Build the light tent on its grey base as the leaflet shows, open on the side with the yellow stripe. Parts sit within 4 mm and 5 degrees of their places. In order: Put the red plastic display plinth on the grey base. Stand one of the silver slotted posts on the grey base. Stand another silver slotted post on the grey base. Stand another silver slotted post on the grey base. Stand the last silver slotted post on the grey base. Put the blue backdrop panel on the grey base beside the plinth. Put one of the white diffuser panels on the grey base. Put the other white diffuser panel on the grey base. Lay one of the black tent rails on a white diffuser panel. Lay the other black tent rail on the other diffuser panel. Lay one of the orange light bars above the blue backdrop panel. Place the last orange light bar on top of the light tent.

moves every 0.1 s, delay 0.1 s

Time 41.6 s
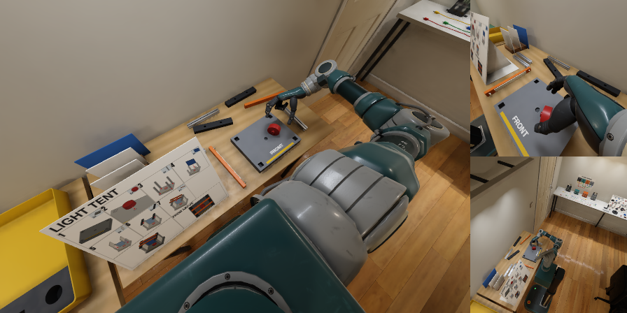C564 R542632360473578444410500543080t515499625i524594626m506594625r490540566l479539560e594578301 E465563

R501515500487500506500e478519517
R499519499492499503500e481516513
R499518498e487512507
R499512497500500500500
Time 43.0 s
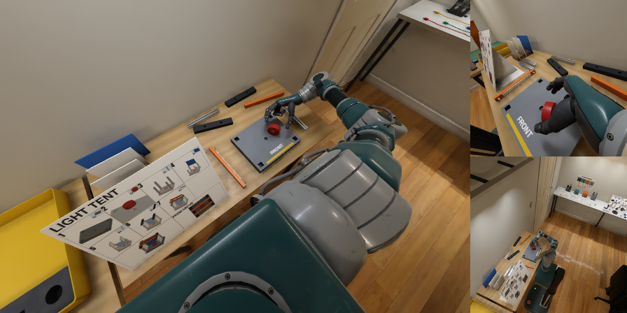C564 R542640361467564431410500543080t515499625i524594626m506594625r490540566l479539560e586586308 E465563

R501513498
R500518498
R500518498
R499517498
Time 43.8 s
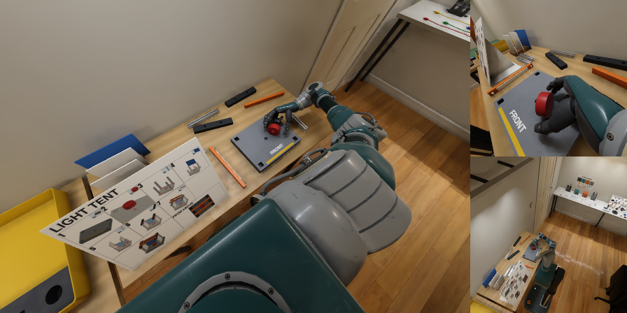C564 R543651360467564431410500543080t515499625i524594626m506594625r490540566l479539560e580593310 E465563

Rt500502500i500498500m500497500
Rt500504500i500496500m500495500
Ri500496500m500495500
Rt500504500i500496500m500495501
Rt499504500i500496500m500495501
Ri500495500m500495500
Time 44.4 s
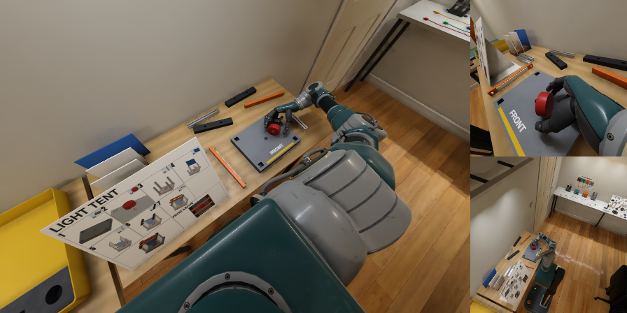C564 R543651360467564431410500543071t516503625i524590626m506588625r490540566l479539560e580592310 E465563

Rt500504500i500495500m500495500
Ri500495500m500495500
Rt500503500i500495500m500495500
Rt500504500i500495500m500495500
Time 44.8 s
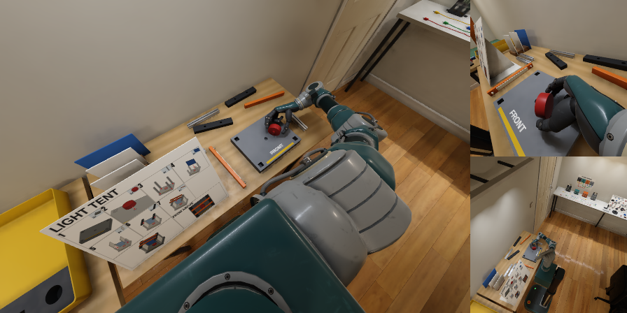C564 R543651360467564431410500543060t515507625i524583626m506582626r490540566l479539560e580592310 E465563

Ri500495500m500494500
Rt500499500i500495500m500499500
Ri500495500
Rt500508500i499497500m500496499r500500499l500500499
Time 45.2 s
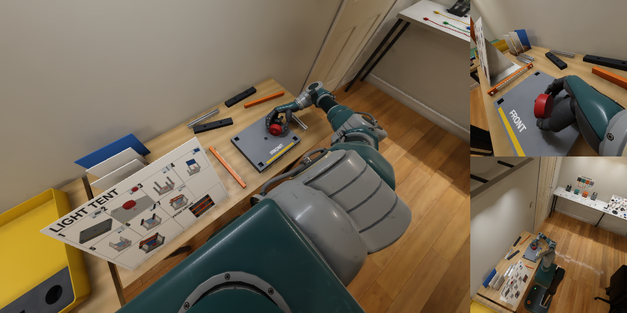C564 R543651361467564431410500543055t515508625i524578626m506578626r490540566l479539560e580592310 E465563

Rt501518498i499495499m500492498r500500497l501500498
Rt502525497i499492498m500489497l501500497
Ri499491498r500500497
Rt501523496i499488498m500487496r500500497l501500497
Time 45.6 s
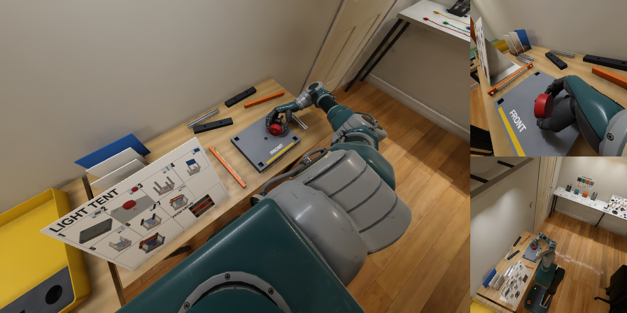C564 R543651360467564431410500543052t515511624i524577625m506577626r490540564l479539558e580592310 E465563

Rt501523497m500487497r500500497
Rr500500497l500500498
Rr500500497l500500498
R499497498
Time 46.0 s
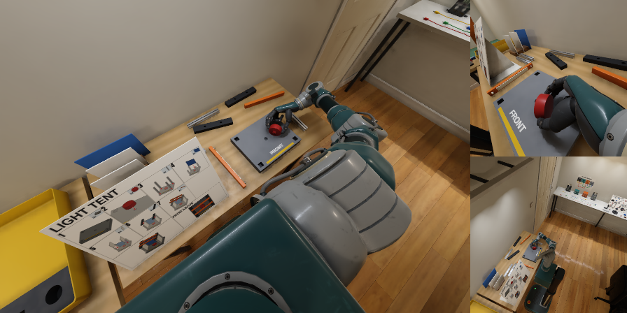C564 R543651360467564431410500543051t515510624i524577625m506577625r491540560l479539554e580592310 E465563

R499489498r499501498l500501498
R500479498501500500500
R499470497504499499500
R498468495508499497500r500501499l500501499e525473491
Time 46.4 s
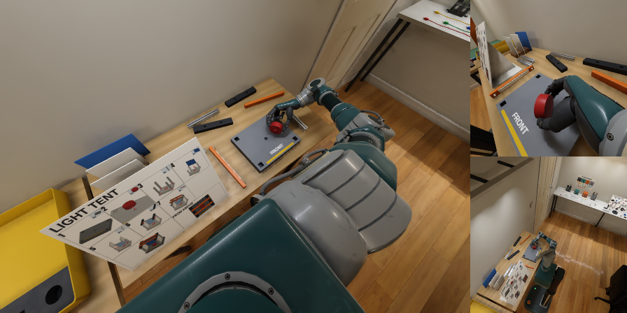C564 R543647360467565431410500543051t515510624i524577625m506577625r490540558l479540552e582590309 E465563

R496477493513499496500
R495490492516498495500
R494498492517498494500r500501499l500501499
R493499492518498494500
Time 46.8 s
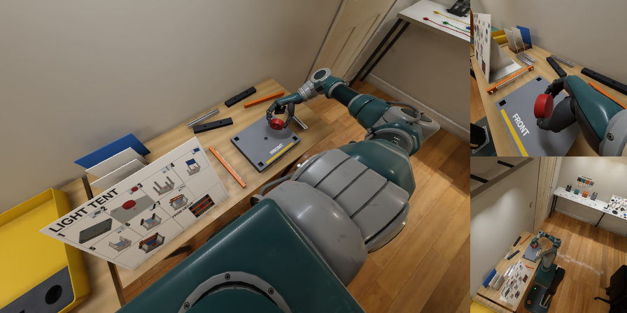C564 R542638359473577442409498540051t515510624i524577625m506577625r490541557l478541552e593579303 E465563

R493498492518498495500
R494498492518498495500r500501499
R495499492518498494500e511501478
R495499491518498494500e510503477
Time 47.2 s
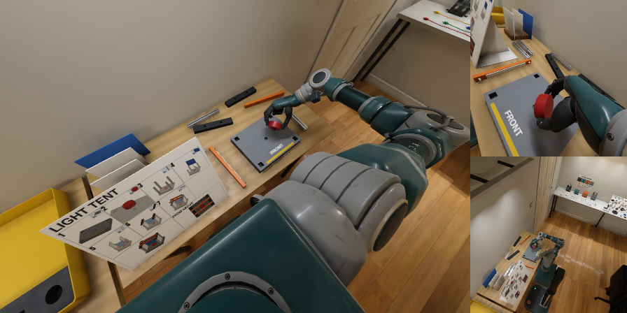C564 R539638357483593467407496536051t515510624i524577625m506577625r490542556l478542551e599574295 E465563

R494499491518498494500e508505477
R494500492518498495500
R494500492518498495500e504512476
R495500492518498494500e502518474
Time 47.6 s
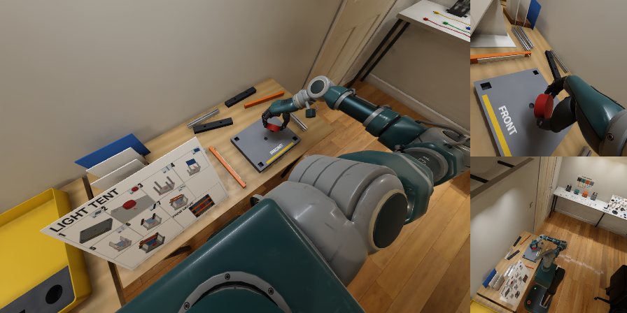C564 R537639356492599492406495533051t515510624i524577625m506577625r490543556l478542551e603576286 E465563

R494500492518498494500e501517474
R494501492518498494500e499518474
R494501492518498494500e497520473
R494501493518498494500e497518474
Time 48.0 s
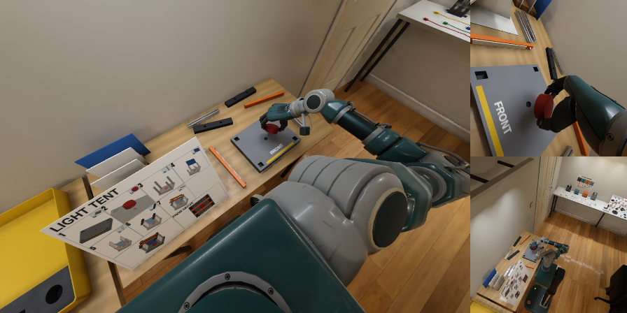C564 R536639354502598518404496529051t515510624i524577625m506577625r490543556l478542551e603583275 E465563

R494501493518498494500
R495502492518498494500
R494502492518498494500
R494503493518498495500
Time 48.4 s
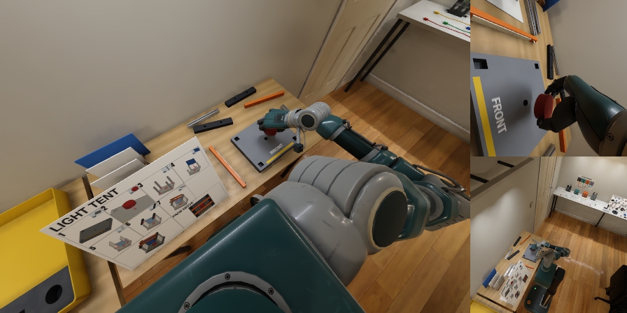C564 R534639352509590543403498525051t515510624i524577625m506577625r490543556l478542551e602589264 E465563

R495509494517498495500
R496517495514498495500
R496521497508499497500
R498520499
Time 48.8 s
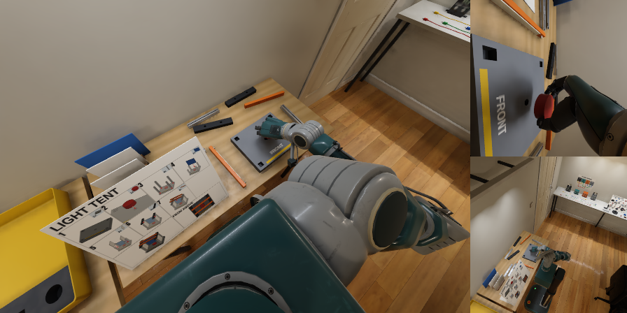C564 R532644351514577562403500523051t515510624i524577625m506577625r490543556l478542551e598596254 E465563

R499513499
hold
hold
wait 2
R499500500
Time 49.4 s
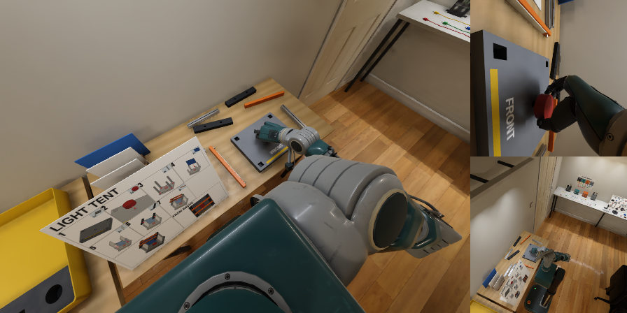C564 R532648351514577562403500523051t515510624i524577625m506577625r490543556l478542551e596599252 E465563

R499500501
R499500501
hold
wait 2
R498502500
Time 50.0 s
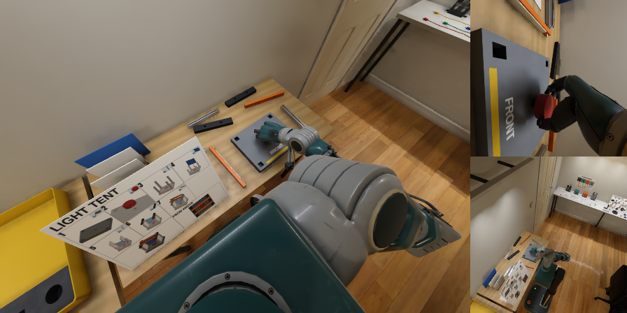C564 R532649351514577562403500523051t515510624i524577625m506577625r490543556l478542551e596599252 E465563

R498505500501500501500
R498507500
R499506499
R499506500
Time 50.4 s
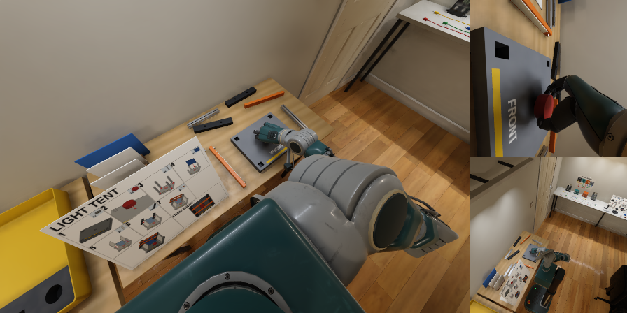C564 R532651351514577563403499523051t515510624i524577625m506577625r490543556l478542551e596599252 E465563

R500506500
R499507499
R499506499
R499504499
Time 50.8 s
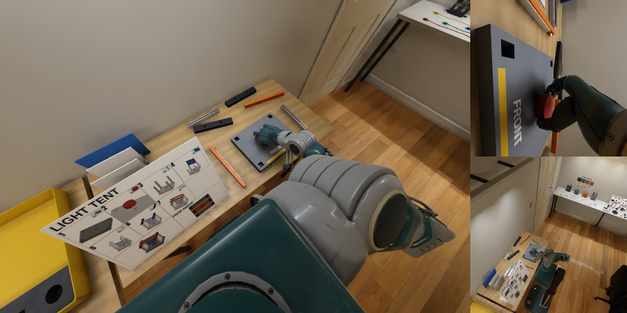C564 R532654351514577563403499522051t515510624i524577625m506577625r490543556l478542551e595600252 E465563

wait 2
R500501500t501512499i499495499m500494498
R500500500t501500500i501500500m500499500
Rt500499500i500501500m500501500
Rt500499500i500502500m500502500
R499500500t500499500i500503500m500502500
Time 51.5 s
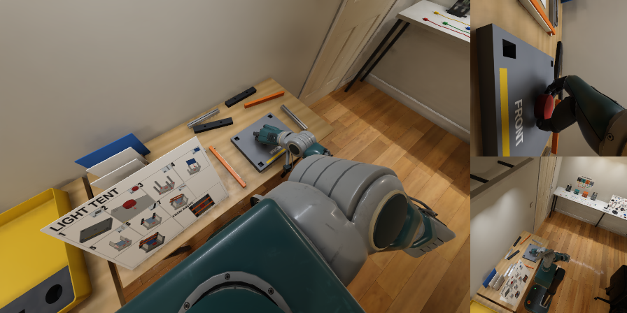C564 R532654352513576563403499522054t515508624i524577625m506578626r490543556l478542551e595600252 E465563

Rt500498500i500503500m500502500
Rt500493500i500511500m500510500r500500503l500499503
Rt500489500i500519500m500515500r500499503
Rt500493500i500519499r500498507l501498506
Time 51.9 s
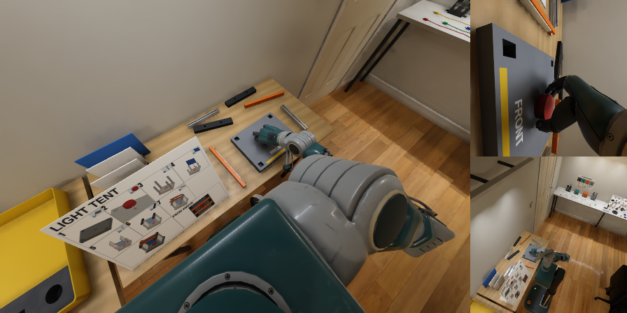C564 R532654352514577563403499522061t515506624i524582625m506582626r490542556l478541551e595600252 E465563

Ri500511499r500499504l500499504
Rt500501500i500499500r500500504l500500502
Ri500495501r500500502l500500502
hold
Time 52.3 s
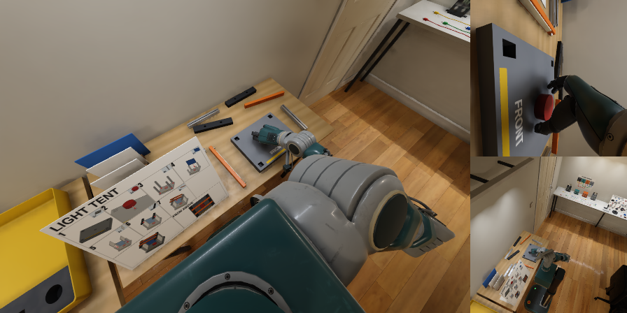C564 R532654352514577563403499523083t515499624i524599625m506594626r490541562l478540557e595600252 E465563

Rr500500502
Rl501500502
Rt500501500i500499500m500499500r500499502
R499492499t500506500i500494500m500494500
R499481499t500512500i500488500m500489500
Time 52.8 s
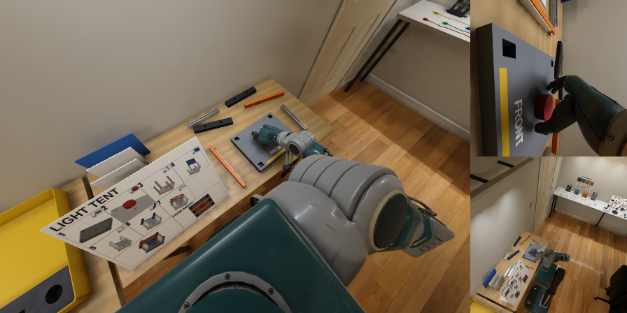C564 R532654352514577563403499523079t515500624i524594625m506594626r490540566l479539560e595600252 E465563

R496470501499500500500t500511500i500488500m500488500
R493462505497500501500t500511500i500488500m500488500e506492515
R483462515492501502500t500509500i500495500m500495500
R472467526486502504500t500503500i500495500m500494500
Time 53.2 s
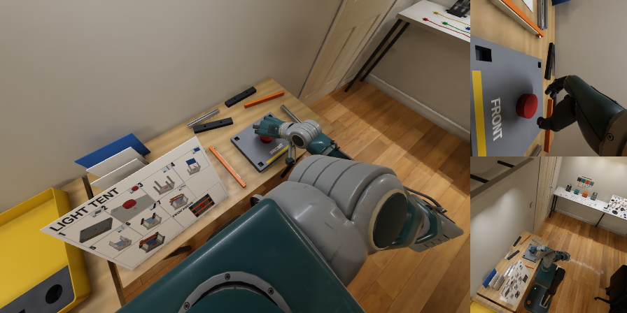C564 R530640353513579560403498523051t515513625i524579626m506579626r490540566l479539560e597598255 E465563

R464471534482504504500t500502500
R462473535481505504500i500498500m500498500
R462477529484506503500t500508499i499496499m500496499r500500498l500500499e486476574
R464483521487506502500t500502500i500499500m500500499r499500500l500499500e484476560
